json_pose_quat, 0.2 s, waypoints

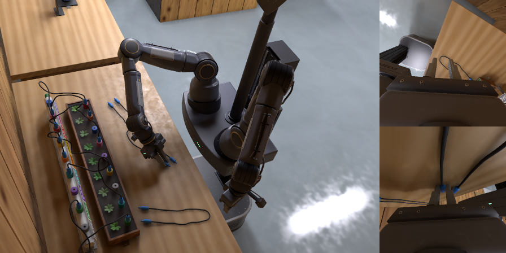R 347 79 16, -40 50 -77, -78 -62 0, 14. L 250 430 182, 0 0 -100, 94 33 0, 28. Base. Camera 767 863 1326, -35 -54 -76, -90 41 13
{"right": {"position": [0.347, 0.079, 0.016], "rotation": [0.148, -0.847, 0.408, 0.307], "gripper": 0.014}, "left": {"position": [0.250, 0.430, 0.182], "rotation": [0.002, 0.580, 0.815, 0.000], "gripper": 0.028}, "base": [0.000, 0.000, 0.000]}

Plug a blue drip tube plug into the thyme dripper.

{"right": {"position": [0.346, 0.079, 0.015], "rotation": [0.148, -0.847, 0.406, 0.309], "gripper": 0.000}, "left": {"rotation": [0.002, 0.584, 0.812, 0.000]}}
